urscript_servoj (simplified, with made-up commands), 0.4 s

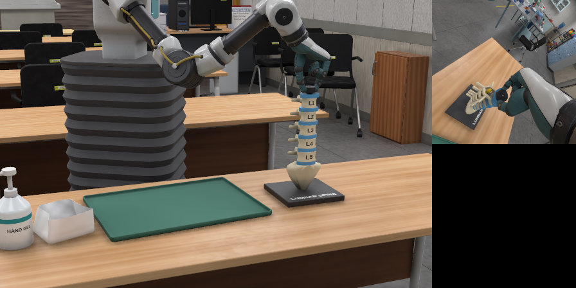R joints 41 22 90 43 -99 -27, 576 -305 307, 0 0 -100, 81 58 0, 12, tips 13 27 124, 15 65 125, 7 43 66, -10 41 58, -21 40 53. Torso joints 387. Base. Camera 598 -1902 575, -16 95 -26, 99 17 1
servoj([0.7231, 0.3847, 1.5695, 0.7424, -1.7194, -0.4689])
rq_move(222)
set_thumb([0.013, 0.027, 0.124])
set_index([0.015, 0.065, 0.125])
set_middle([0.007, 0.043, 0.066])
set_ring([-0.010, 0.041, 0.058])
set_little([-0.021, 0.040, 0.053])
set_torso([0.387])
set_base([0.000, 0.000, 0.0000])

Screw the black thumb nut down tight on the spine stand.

servoj([0.6465, 0.2071, 1.6959, 0.1616, -1.6805, 0.0701])
rq_move(255)
set_thumb([0.018, 0.042, 0.120])
set_index([0.017, 0.050, 0.120])
set_middle([0.007, 0.044, 0.063])
set_ring([-0.010, 0.041, 0.057])
set_little([-0.021, 0.041, 0.051])
set_base([0.000, 0.000, -0.0002])
